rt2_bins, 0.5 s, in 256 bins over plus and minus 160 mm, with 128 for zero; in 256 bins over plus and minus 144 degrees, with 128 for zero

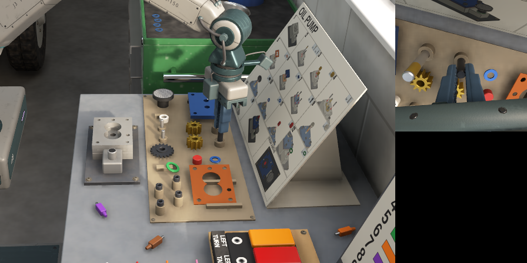R 645 -165 54, -1 0 -100, 34 -94 -1, 11. Base. Camera 431 -1311 766, 12 84 -53, 99 -11 5

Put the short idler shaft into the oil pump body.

0 106 127 163 128 128 135 255 128 128 128
